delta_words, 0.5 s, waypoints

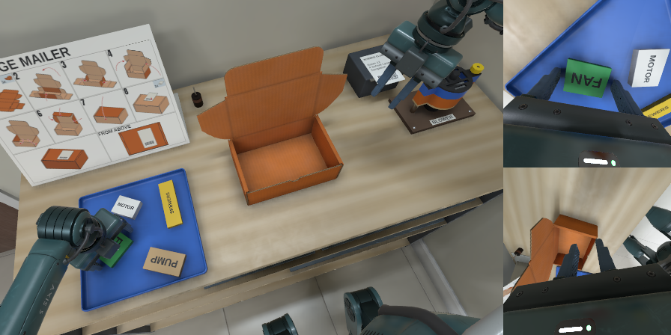R 241 452 390, -24 97 -7, 72 13 -68, 30. L -346 658 154, -11 99 7, 53 0 85, 89. Base. Camera 678, -4 88 47, 100 5 0

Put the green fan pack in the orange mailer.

L up 1 close 3 B500500500
